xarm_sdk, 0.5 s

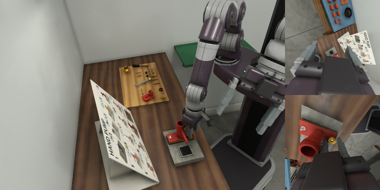R 411 -78 67, 0 0 -100, -100 -10 0, 33. L 518 142 402, 51 -5 -86, 42 -86 30, 94. Base. Camera 909 292 815, -43 -62 -66, -78 63 -8
right.set_servo_cartesian([411.4, -78.2, 67.4, -180.0, 0.0, -84.4])
right.set_gripper_position(300)
left.set_servo_cartesian([517.7, 141.9, 402.4, 161.0, -24.4, 33.9])
left.set_gripper_position(850)
base.move(0.0, 0.0, 0.0)

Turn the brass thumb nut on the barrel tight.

right.set_servo_cartesian([409.5, -78.5, 67.0, -180.2, 0.0, -69.1])
right.set_gripper_position(264)
left.set_servo_cartesian([517.7, 142.0, 402.3, 161.1, -24.4, 33.9])
